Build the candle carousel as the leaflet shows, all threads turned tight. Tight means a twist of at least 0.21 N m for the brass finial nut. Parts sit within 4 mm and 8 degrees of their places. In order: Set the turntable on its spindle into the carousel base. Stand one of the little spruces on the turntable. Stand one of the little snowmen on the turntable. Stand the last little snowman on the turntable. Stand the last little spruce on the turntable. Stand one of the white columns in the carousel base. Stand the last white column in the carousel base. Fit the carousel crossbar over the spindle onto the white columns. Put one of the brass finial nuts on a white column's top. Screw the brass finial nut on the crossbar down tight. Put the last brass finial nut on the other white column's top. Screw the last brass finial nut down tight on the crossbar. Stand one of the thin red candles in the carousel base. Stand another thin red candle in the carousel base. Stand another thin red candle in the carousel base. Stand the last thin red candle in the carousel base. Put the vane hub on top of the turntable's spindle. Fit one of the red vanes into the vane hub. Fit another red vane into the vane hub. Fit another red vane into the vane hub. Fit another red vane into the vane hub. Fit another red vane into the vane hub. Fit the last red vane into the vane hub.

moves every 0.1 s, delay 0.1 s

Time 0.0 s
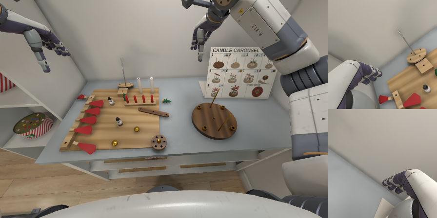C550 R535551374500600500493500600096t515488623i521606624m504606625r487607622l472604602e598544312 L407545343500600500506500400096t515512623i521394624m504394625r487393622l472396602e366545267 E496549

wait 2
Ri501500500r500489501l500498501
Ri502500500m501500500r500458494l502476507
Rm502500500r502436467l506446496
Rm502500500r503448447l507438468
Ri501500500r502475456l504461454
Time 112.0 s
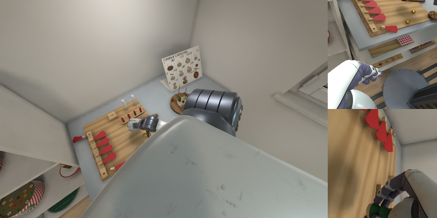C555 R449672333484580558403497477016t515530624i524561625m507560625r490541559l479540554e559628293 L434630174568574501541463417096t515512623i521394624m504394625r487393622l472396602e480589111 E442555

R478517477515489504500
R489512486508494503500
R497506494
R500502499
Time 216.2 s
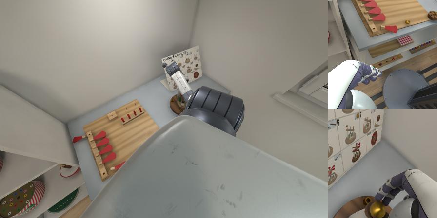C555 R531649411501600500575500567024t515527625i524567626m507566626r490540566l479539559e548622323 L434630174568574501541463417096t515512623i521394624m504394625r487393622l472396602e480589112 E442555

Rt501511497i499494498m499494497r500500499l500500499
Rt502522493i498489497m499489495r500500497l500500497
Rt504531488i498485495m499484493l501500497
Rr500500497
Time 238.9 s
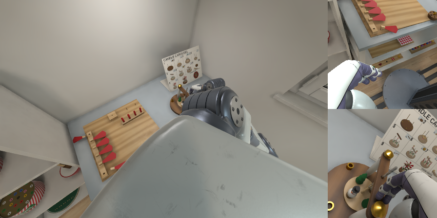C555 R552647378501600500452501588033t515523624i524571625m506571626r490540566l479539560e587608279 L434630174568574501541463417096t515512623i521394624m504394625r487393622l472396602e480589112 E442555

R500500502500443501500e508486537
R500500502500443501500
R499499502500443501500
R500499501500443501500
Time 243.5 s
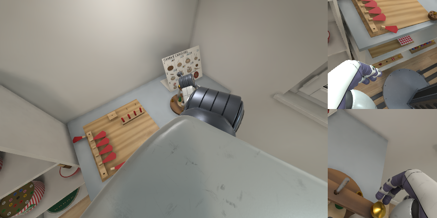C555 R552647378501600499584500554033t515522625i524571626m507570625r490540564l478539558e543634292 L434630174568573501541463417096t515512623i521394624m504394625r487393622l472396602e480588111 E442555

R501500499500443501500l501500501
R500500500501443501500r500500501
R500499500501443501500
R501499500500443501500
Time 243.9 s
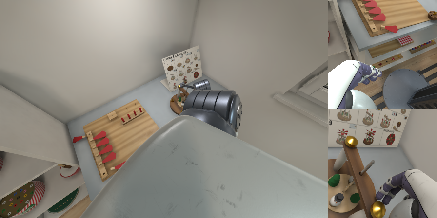C555 R552648378501600499520500598033t515522625i524571626m507570625r490540566l479539559e566626279 L434630174568574501541463417096t515512623i521394624m504394625r487393622l472396602e480589111 E442555

R501499500500443501500
R501499500500443501500e549453515
R501500501501443501500
R501500501500443501500e523470535
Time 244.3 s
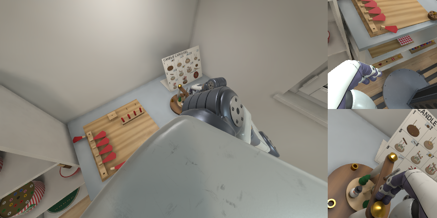C555 R552647378501600500435501576033t515522625i524571626m507570625r490540566l479539559e592603283 L434630174568574501541463417096t515512623i521394624m504394625r487393622l472396602e480589111 E442555

R500499501500443501500
R500499501500443501500
R500499501500443501500
R500500501499444501500t500506500i500493500m500495500
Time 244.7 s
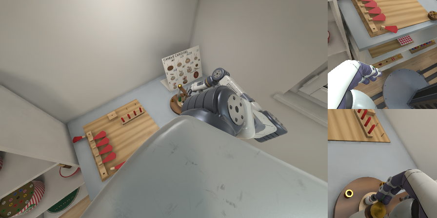C555 R552647378500600500400500506033t515522625i524571626m507570625r490540566l479539559e595595302 L434629174568574501541463417096t515512623i521394624m504394625r487393622l472396602e480589111 E442555

R499501501499443500500
R500502501500447500500t500506500i500492499m500495500
R500501501500466500500i500494499m500495500
R500501500500490500500t500503499i500497499m500499499
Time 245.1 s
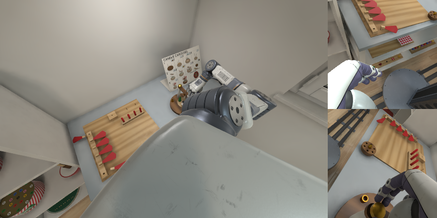C555 R552648378499600500417500444023t515527625i524565626m507566626r490540566l479539559e592590317 L434629174568574501541463417096t515512623i521394624m504394625r487393622l472396602e480589111 E442555

R500501499500520500500t500508498i499495499m500498499r500500498l500500499
R501500499500543500500t500511497m499497498r500500497l500500497e509514463
R501500499500555500500
R501500499500557500500t503510498i499495499r500500497
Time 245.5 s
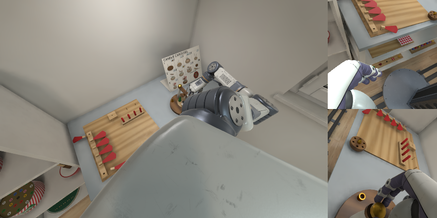C555 R552648378500600500403500475021t513528624i524564626m506565625r490540564l479539558e593592313 L434630174568574501541463417096t515512623i521394624m504394625r487393622l472396602e480589111 E442555

R500500499500557500500m500496499r500500497l501501498e499525446
R500500500501557500500i499494498l501501498e490530447
R500500500501557499500r500500497l501501498
R500500499501557499500l500500498e482526458
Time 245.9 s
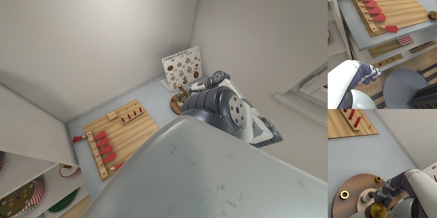C555 R552648378500600500415500552021t514528624i524564626m506565625r490540561l479540555e593601292 L434630174568574501541463417096t515512623i521394624m504394625r487393622l472396602e480589111 E442555

R500500499501557500500r500500497l500500498
R499500499501557500500e462538475
R499500499500555500500r499501498l500501498e459536487
R499500500500554500500
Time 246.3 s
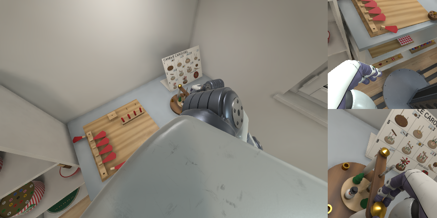C555 R552648378500600500477500597021t514529624i524564626m506566625r491540558l479540553e583613278 L434630174568574501541463417096t515512623i521394624m504394625r487393622l472396602e480589111 E442555

R500500500500554499500
R500500500500555499500t503508498m500495498r500501499l500501499
R500500500500557499500
R499500500499558499500e443521534
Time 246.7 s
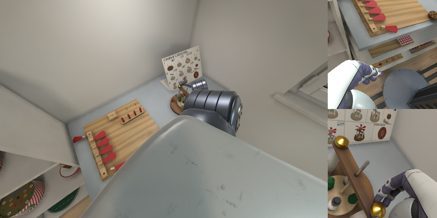C555 R552648378499600500552500586021t515528625i524564626m506565625r490541557l478542551e562628280 L434630174568574501541463417096t515512623i521394624m504394625r487393622l472396602e480589111 E442555

R499500500499557499500m500496499r500502499
R500500500499556499500e443508542
R499500499500539499500
R499500499499518499500
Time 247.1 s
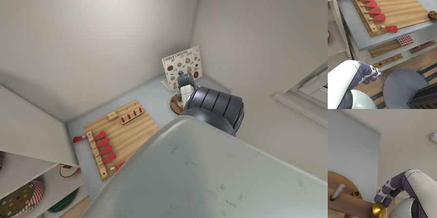C555 R552648378500600501598500521021t515528624i524564626m506565625r490543556l478542551e535634297 L434630174568574501541463417096t515512623i521394624m504394625r487393622l472396602e480589111 E442555

hold
hold
R499500499500500500500
Rt500509498m500497499
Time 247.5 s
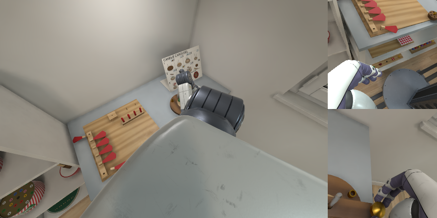C555 R552648378500600500598500518021t516528624i524564626m506564625r490543556l478542551e534634298 L434630174568574501541463417096t515512623i521394624m504394625r487393622l472396602e480589111 E442555

hold
Rt500505499i499496499m500498499
Rt500501500i500499500m500499500
Rt500498500i500502500m500502500
Rt500496500i500504500m500504500
R500500500t500494500i500506500m500505500r500499501l500499501
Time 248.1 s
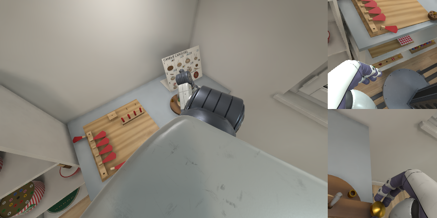C555 R552648378500600500598500517024t516527625i525566626m506566625r490543556l478542551e534634298 L434630174568574501541463417096t515512623i521394624m504394625r487393622l472396602e480589111 E442555

Rt500496500i499505500m500505500r500499502l500500503
Rm500502500r500498506l500499504
Ri499500500r500499504l501497504
R500499500500492500500r500498506l501498505
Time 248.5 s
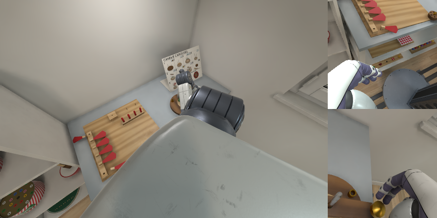C555 R552648378500600500598500517033t516523625i524572626m506571625r490542560l478541554e534634298 L434630174568574501541463417096t515512623i521394624m504394625r487393622l472396602e480589111 E442555

R500498500500471500500t499500500r500499505l500500503
R501498500500453500500l500500503
R501498499500446500500e552491462
R501499499500444500500r500500501
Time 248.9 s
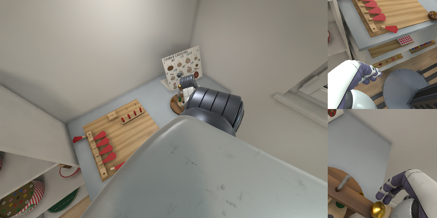C555 R552648378501600499581500559033t515523625i523571626m506571625r490540565l478540558e542634291 L434630174568574501541463417096t515512623i521394624m504394625r487393622l472396602e480589111 E442555

R501500500500443501500
R500500500500442501500
R500499500501443501500
R501499500501443501500
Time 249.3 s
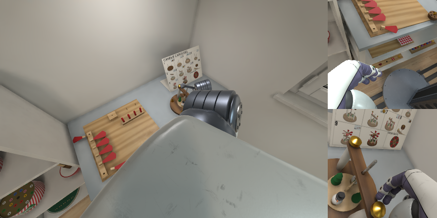C555 R552648378501600499514501599033t515523624i523571626m506571625r490540566l478539559e566626279 L434630174568574501541463417096t515512623i521394624m504394625r487393622l472396602e480589111 E442555

R501499500500443502500
R501499501500443501500e546456519
R501499501500444501500
R500500501500444501500e520473537
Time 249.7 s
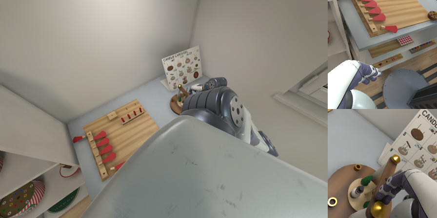C555 R552648378501600500431501572033t515523624i523571626m506571625r490540566l478539559e591604284 L434630174568574501541463417096t515512623i521394624m504394625r487393622l472396602e480589111 E442555

R500499502500444502500
R500499502500443502500
R500499501500443501500
R500500501500443500500t500505500i500493500m500495500
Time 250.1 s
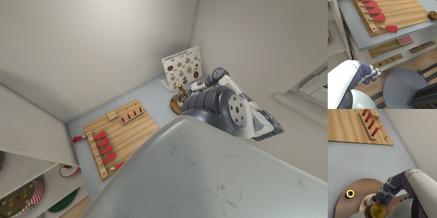C555 R552647378500600500401500510033t515523624i523571626m506571625r490540566l478539559e594598298 L434630174568574501541463417096t515512623i521394624m504394625r487393622l472396602e480589111 E442555

R500501501500443500500
R500502501500452500500t500505500i500493499m500495500
R500501501500473500500t500505500i500495499m500495500
R500501500500499500500t500500499i500498500m500495500
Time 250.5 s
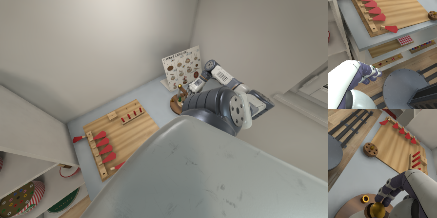C555 R552648378500600500418500442024t515526625i524565626m506566625r490540566l478539559e591590318 L434630174568573501541463417096t515512623i521394624m504394625r487393622l472396602e480589111 E442555

R501500499500528500500t500504499i500496499m500499499
R501501499500547500500t501508498i499495499m500498499r500500497l501500498e510517458
R501500499500556500500m500500499
R501500499500557500500m500498499r500500497l501500497
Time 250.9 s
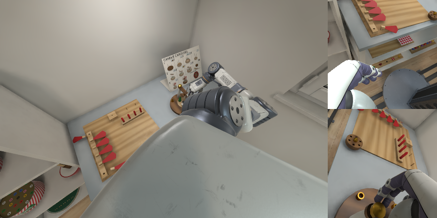C555 R552648378500600500402500480022t514527624i524564626m506565625r490540564l479539558e593593311 L434629174568574501541463417096t515512623i521394624m504394625r487393622l472396602e480588111 E442555

R500500499500558500500t503508498r500500497
R500500499500557500500t503508498i499494498m500496498r500500497l500500498
R500500499501557500500r500500497l500500498
R500500499501557500500r500500497l500501498e484523460
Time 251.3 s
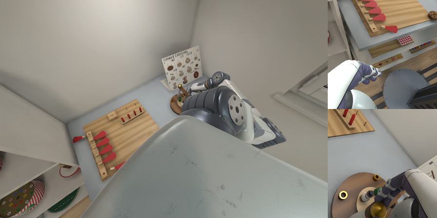C555 R552648378500600499418500557021t514528624i524564626m506565625r490540561l479539555e594600291 L434629174568574501541463417096t515512623i521394624m504394625r487393622l472396602e480589111 E442555

R499500499501557500500m500496499l501501498
R499500499500557500500t504507499r500501498l500501498e459542478
R499500499500558499500
R499500500500558499500
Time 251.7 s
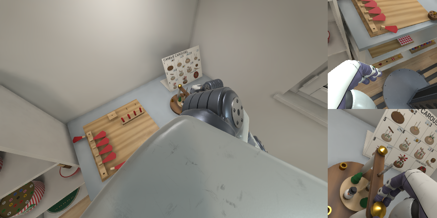C555 R552648378500600500494500600021t514528624i524565626m506565625r491541558l479540552e578617277 L434630174568574501541463417096t515512623i521394624m504394625r487393622l472396602e480589111 E442555

R499500500501557499500r499501498l500501499
R499500499500557499500
R499500499500558499500
R499500500500557500500t502507498r500502499l500501499
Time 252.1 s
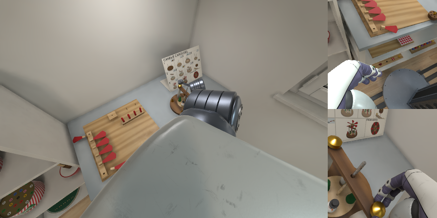C555 R552648378500600500568500574021t516528624i524565626m506565625r490541556l478541552e554631285 L434630174568574501541463417096t515512623i521394624m504394625r487393622l472396602e480589111 E442555

R499500500500557500500e447510541
R499500500499549499500
R499500500499528499500
hold
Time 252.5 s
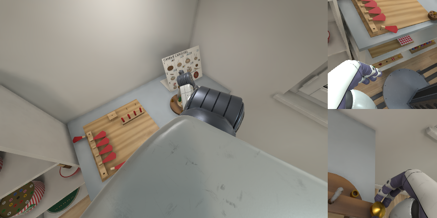C555 R552648378500600500598500521021t516528624i524565626m506565625r490543556l478542551e539634296 L434630174568574501541463417096t515512623i521394624m504394625r487393622l472396602e480589111 E442555

hold
Rt501506499i499494499m500497499
Rt500503500i500498500m500499500
Rt500499500i500501500m500501500
R499500500t500497500i500503500m500503500
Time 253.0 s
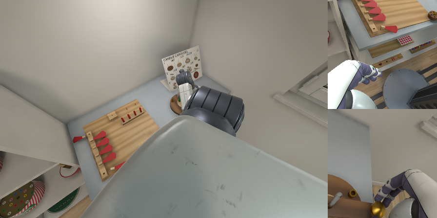C555 R552648378500600500598500518022t516528624i524565626m506565625r490543556l478542551e536634298 L434630174568574501541463417096t515512623i521394624m504394625r487393622l472396602e480589111 E442555

Rt500495500i500505500m500505500
hold
Rt500498500i500503500
Rr500499502l500500503
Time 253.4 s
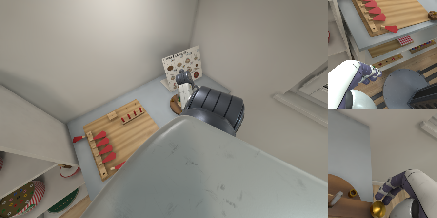C555 R552648378500600500598500518031t515523624i524570626m506570625r490543556l478542551e536634298 L434630174568574501541463417096t515512623i521394624m504394625r487393622l472396602e480589111 E442555

R500500500500499500500m500501500r500498506l500499504
R501499500500483500500r500498504l501497506
R501498500500461500500r500498506l500498503e535497471
R501498499500447500500i500500499r500499505l500500502
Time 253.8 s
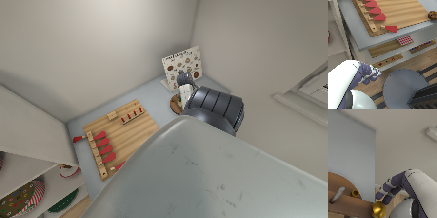C555 R552648378500600500594500533032t515523624i524571626m506571625r490541560l478540556e538634296 L434630174568573501541463417096t515512623i521394624m504394625r487393622l472396602e480589111 E442555

R501498498500443500500l501499503
R501499499501444500500l501499503e559479466
R500499500501443501500r500500501
R500499500500443501500r500500501
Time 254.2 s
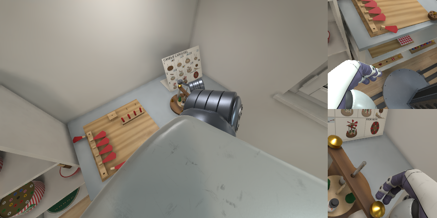C555 R552648378501600500543500590032t515523624i524571625m506571625r490540565l479539559e559629282 L434630174568574501541463417096t515512623i521394624m504394625r487393622l472396602e480588112 E442555

R501499500500443501500
R501499500500443501500
R501499500500443501500e548452513
R501499501501444501500
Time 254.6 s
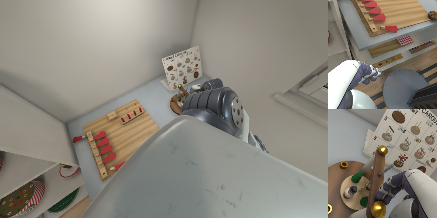C555 R552648378501600499464501593033t515523624i524571625m506571625r490540566l479539559e584612278 L434630174568574501541463417096t515512623i521394624m504394625r487393622l472396602e480589112 E442555

R501500502501444502500e520474532
R501500502500444501500e505490540
R500499502500443501500
R499499501500443501500
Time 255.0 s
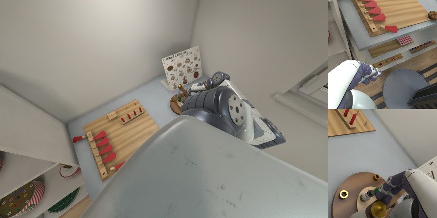C555 R552648378501600500405500530033t515523624i524571625m506571625r490540566l479539559e594599295 L434630174568574501541463417096t515512623i521394624m504394625r487393622l472396602e480589111 E442555

R500500501500443501500t500503500i500497500m500496500
R500501501500443500500t500505500i500490500m500495500
R500501501500445500500m500495500
R500501501499462500500t499504500i499495500m500495500
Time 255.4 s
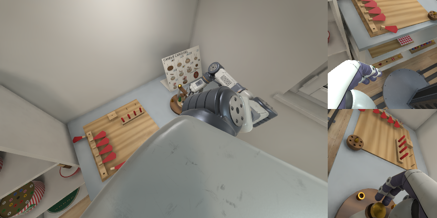C555 R552648378500600501408500460025t516526624i524565625m506567625r490540566l479539559e593594311 L434630174568574501541463417096t515512623i521394624m504394625r487393622l472396602e480589111 E442555

R500500500499485499500t499499500i499501500m500495500
R500501499500515499500t500504499i499497499m500499499
R501501499501539500500t500506499i499495499m500499499r500500497l500500498
R502501499500553500500t501508498
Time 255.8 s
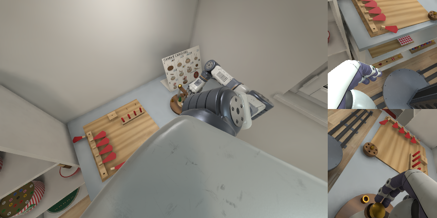C555 R552648378500600500411500454023t515526624i524564625m506564625r490540566l479539559e591591318 L434630174568573501541463417096t515512623i521394624m504394625r487393622l472396602e480589111 E442555

R501500500500556500500m500498499r500500497l501500497
R500500500500557500500t502507498m500496498r500500497
R500500500501557500500i499495498m500495498r500500497l501501498
R500500500501557500500r500500497l501501498
